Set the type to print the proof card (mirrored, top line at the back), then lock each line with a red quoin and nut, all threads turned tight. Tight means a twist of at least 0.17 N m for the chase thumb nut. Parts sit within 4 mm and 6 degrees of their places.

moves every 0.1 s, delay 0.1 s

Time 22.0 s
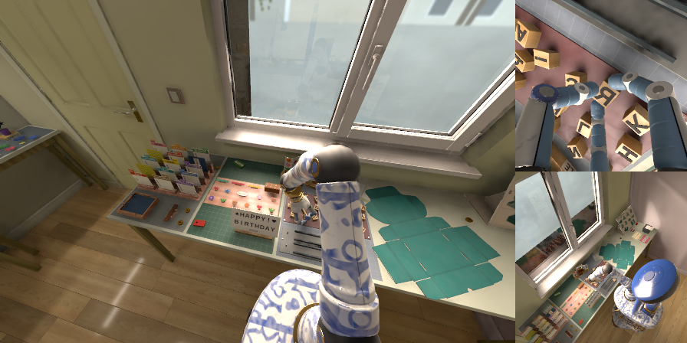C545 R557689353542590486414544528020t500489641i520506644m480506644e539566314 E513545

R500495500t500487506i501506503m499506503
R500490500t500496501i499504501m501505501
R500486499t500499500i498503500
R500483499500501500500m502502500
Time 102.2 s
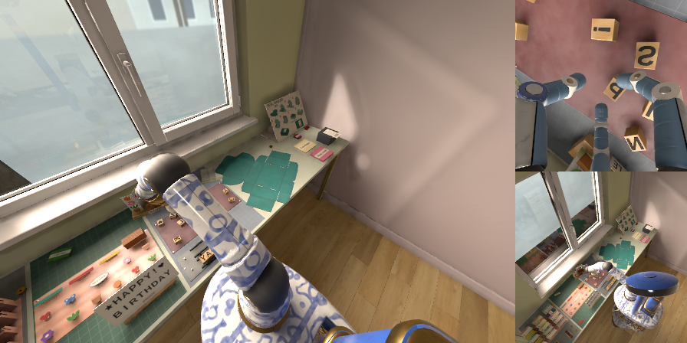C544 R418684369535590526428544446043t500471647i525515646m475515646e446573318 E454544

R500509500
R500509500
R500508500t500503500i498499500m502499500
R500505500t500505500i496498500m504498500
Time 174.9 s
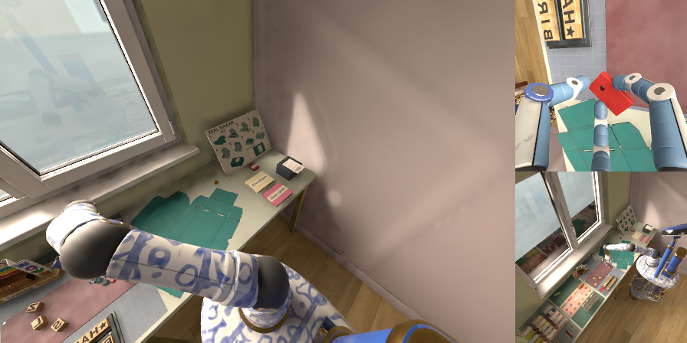C544 R370671295508590457485543589032t500476647i521512646m479512647e427580280 E454544

B500510500
B500510500
Rm513498496 B500510500
B500510500
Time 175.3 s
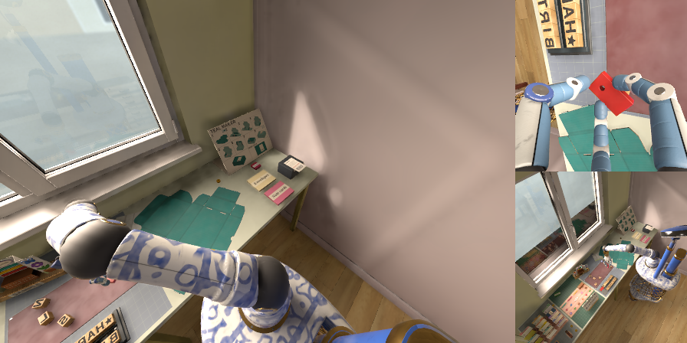C544 R371671295508590457485543589032t500476647i521512646m479512646e428580281 E454544

Ri488498497 B500510500
B500509500
B500509500
B500508500
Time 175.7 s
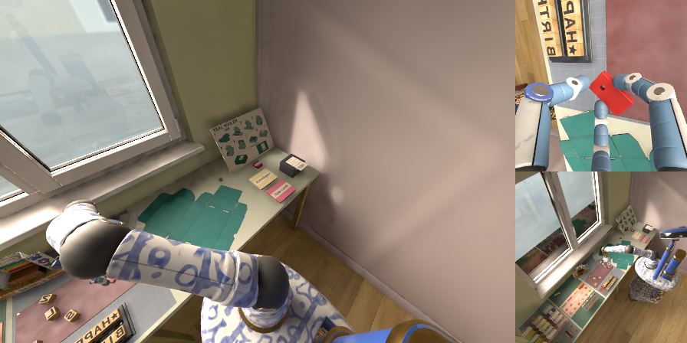C544 R371671295508590457485543589032t500476647i521512647m480512647e428580281 E454544

Rm512498495 B500507500
Ri487498495 B500505500
B500503500
hold
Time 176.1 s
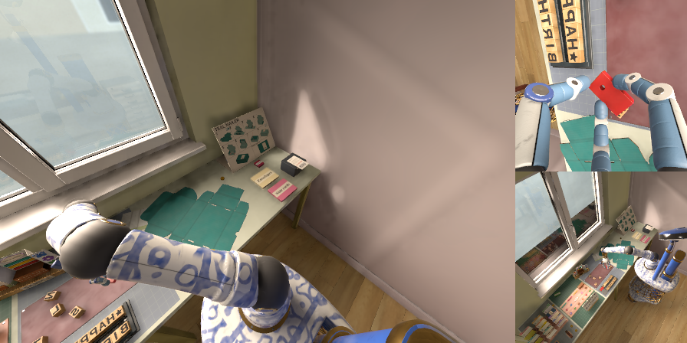C544 R371671295508590457485543589032t500476647i521512647m480512646e428580281 E454544

Rm512498496 B500501500
B500502500
B500503500
Rm512498496 B500504500
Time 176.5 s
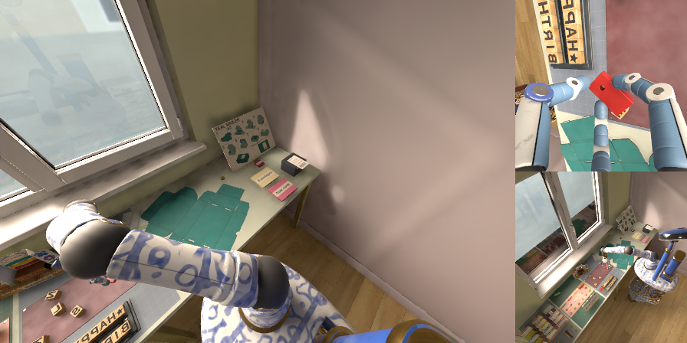C544 R371671295508590457485543589032t500476647i521512647m479512646e427580280 E454544

B500506500
Ri487499495 B500507500
B500508500
B500509500
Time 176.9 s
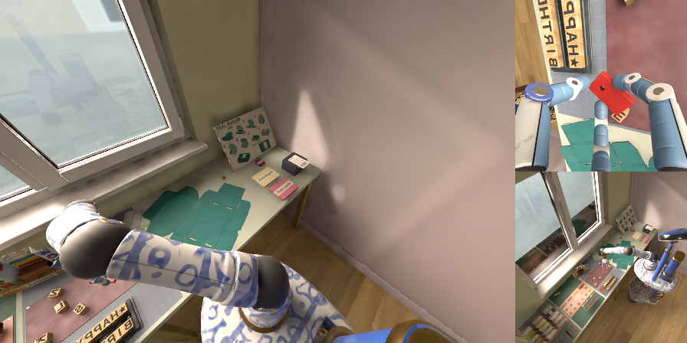C544 R371671295508590457485543589032t500476647i521512647m479512647e428580281 E454544

B500510500
B500510500
B500510500
Ri487499495 B500510500
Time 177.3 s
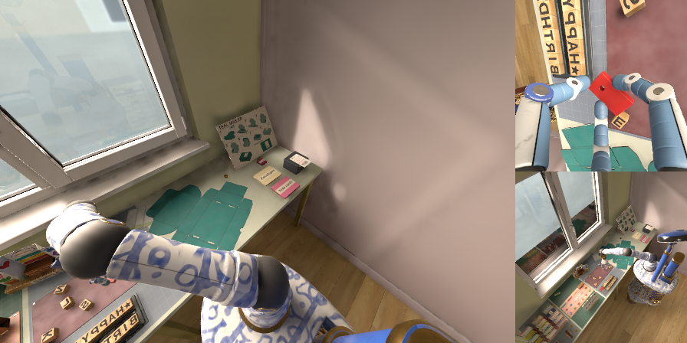C544 R371671295508590457485543589032t500476647i521512647m479512647e428580281 E454544

B500510500
B500510500
B500509500
B500507500
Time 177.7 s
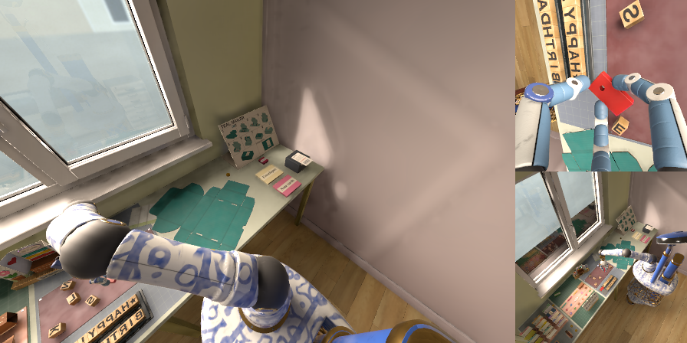C544 R371671295508590457485543589032t500476647i521512647m479512647e427580280 E454544

B500505500
B500504500
B500503500
Rm512498495
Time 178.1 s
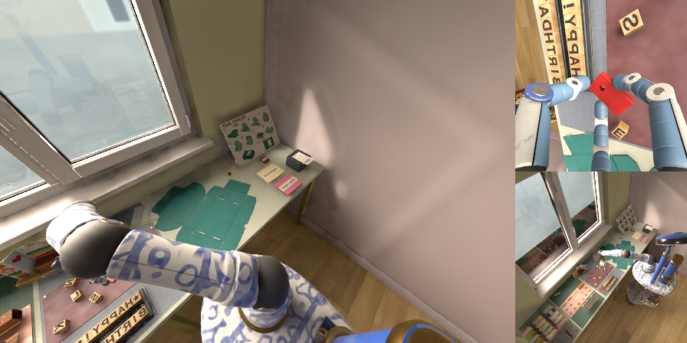C544 R371671295508590457485543589032t500476647i521512647m479512647e427580280 E454544

B500502500
B500503500
B500506500
B500508500
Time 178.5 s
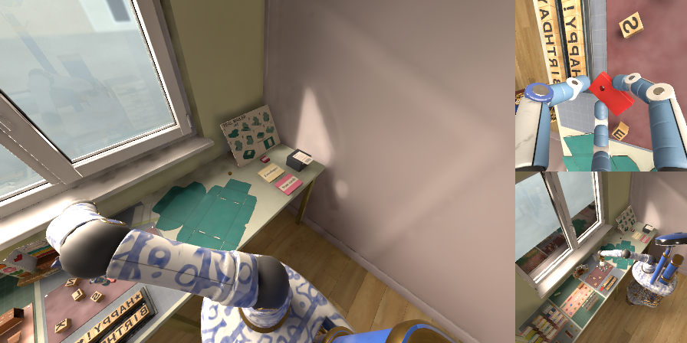C544 R371671295508590457485543589032t500476647i520512646m479512646e427580280 E454544

Ri488500495m513498496 B500509500
B500509500
B500507500
B500505500
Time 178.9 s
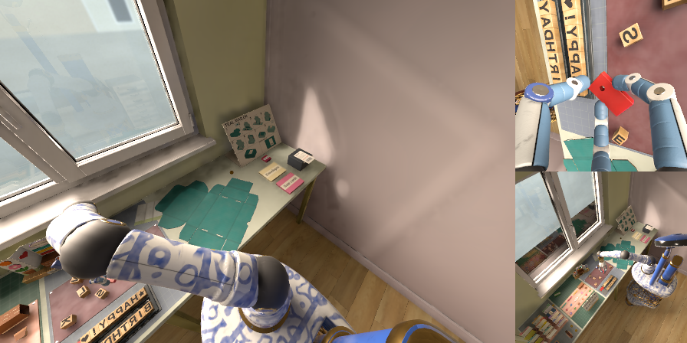C544 R371671295508590457485543589032t500476647i521512646m479512646e427580280 E454544

hold
hold
Ri487499496
hold
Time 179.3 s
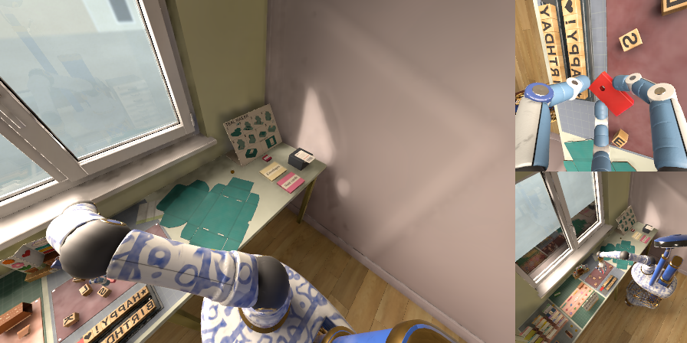C544 R371671295508590457485543589032t500476647i521512646m479512647e428580280 E454544

hold
R500504500
R499509500
R497516499i487498496
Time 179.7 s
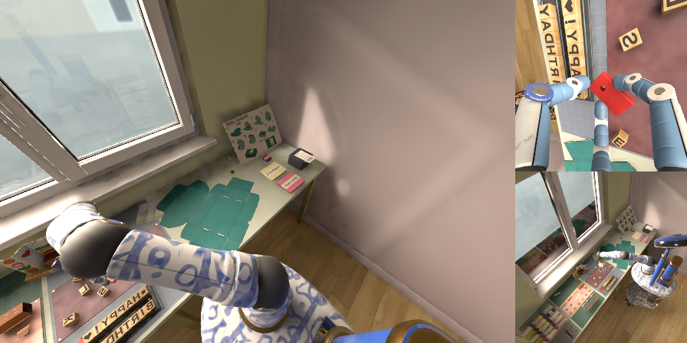C544 R370672295508590457485543589032t500476647i521512646m479512647e427580281 E454544

R495520499
R495519499500499500500m513497496
R496516499
R498513499
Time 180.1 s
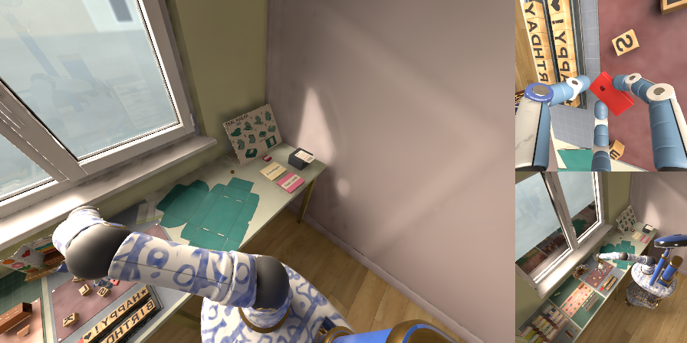C544 R369680295509590457484544589032t500476647i521512647m479512647e425586282 E454544

R499510500
R500508500i487498496m513497495
R500506500
R500503500
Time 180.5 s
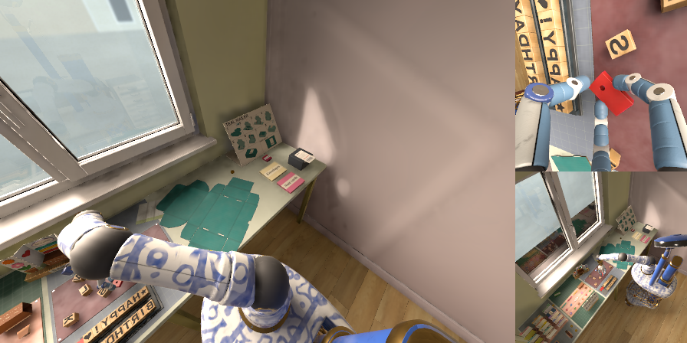C544 R368685294509590457484543589032t500476647i521512647m479512647e424589282 E454544

hold
hold
R501501500
R500502500
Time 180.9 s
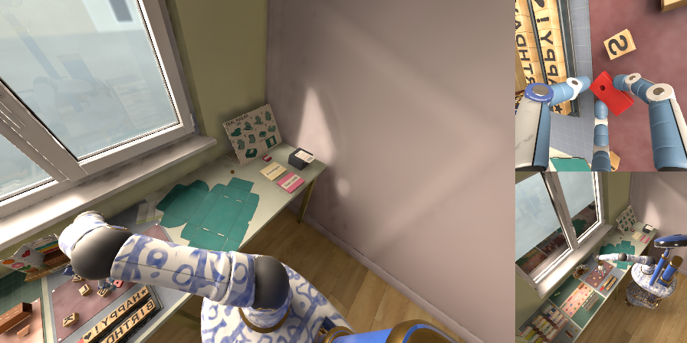C544 R368686295508590457484543589032t500476647i521512647m479512647e423589282 E454544

R500504500
R500506500i487497495
R500508500
R500508500
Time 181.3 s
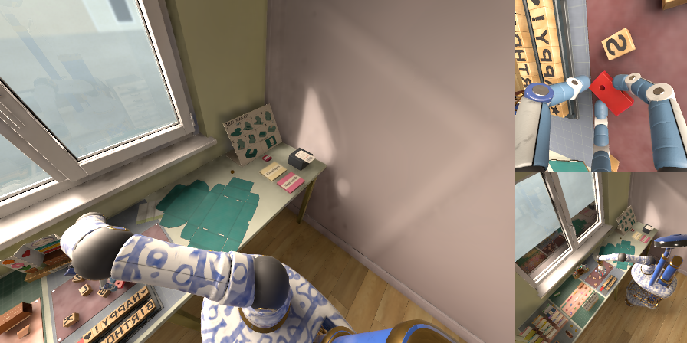C544 R368688294508590457484543589032t500476647i521512647m479512647e423590283 E454544

R500507500
R500506500t500497500i489499495m511499495
R501505500t500494500i492501496m507501496
R501503501i493502496m506502496
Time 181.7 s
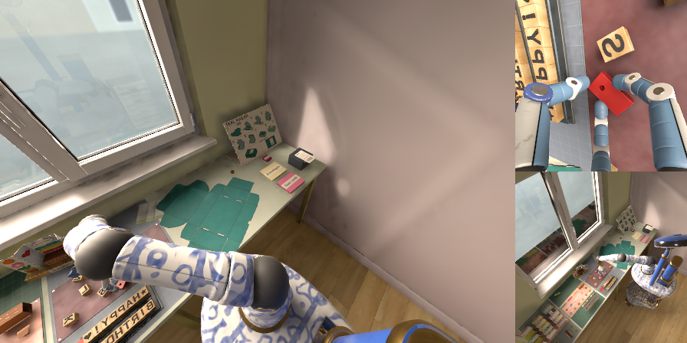C544 R368691294508590457484543589033t500475647i521512646m479512646e422593283 E454544

R500501501i494503496m505502496
Ri495502497m505501497
R500500500i496502498m504500498
Ri497501499
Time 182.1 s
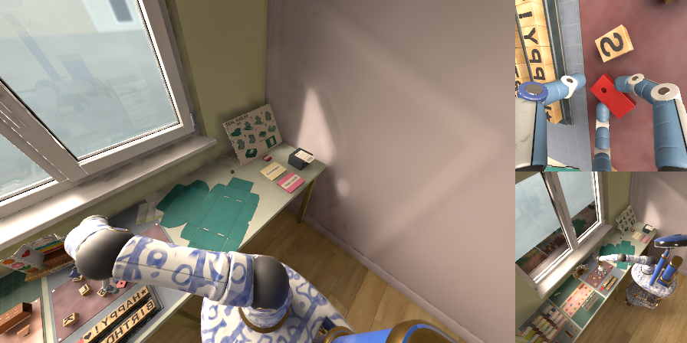C544 R368692295508590457484543589039t500470647i521514644m478515644e422593283 E454544

Ri497501500m503499500
R500499500i498501500m502499500
R500495500i499500501
R500491500i500500501m501499500
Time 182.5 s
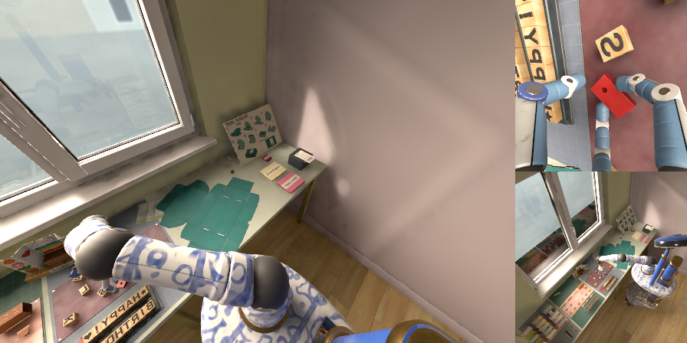C544 R368691294508590457484543589040t500470647i522515645m478515645e422593283 E454544

R501485500m501499501
R501481500i500499500m500499501
R500481499501501500500i500499500m500499501e504489493
R500485499504502501500i502499501m497500501
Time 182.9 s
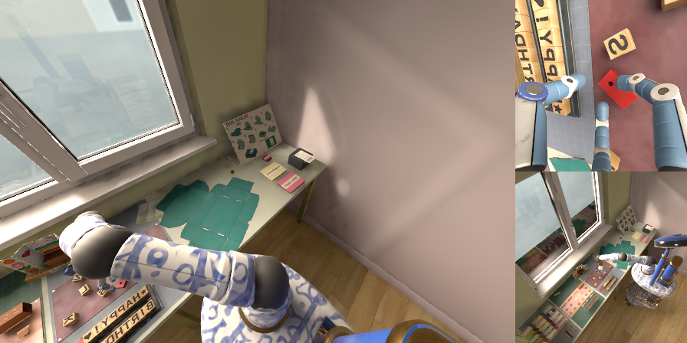C544 R368685295508590458484543589040t500470647i522515646m478514646e423589283 E454544

R500491498510506502500i503500501
R500497498516510502500m497501500
R500501497521512501500
R499502497523513501500
